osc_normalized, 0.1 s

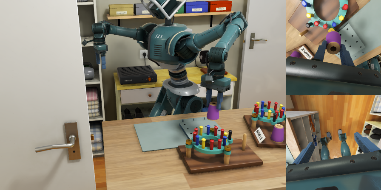R 437 -73 240, 0 0 -100, 0 -100 0, 110. L 160 647 201, 0 0 -100, 37 -93 1, 36. Base. Camera 859 1546 673, -36 -86 -36, -92 40 -3

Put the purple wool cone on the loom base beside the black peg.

[0.000, 0.000, 0.000, 0.000, 0.000, 0.000, -1.00, -0.084, 0.114, 0.028, -0.004, -0.004, 0.048, 0.44, 0.000, 0.000, 0.000]
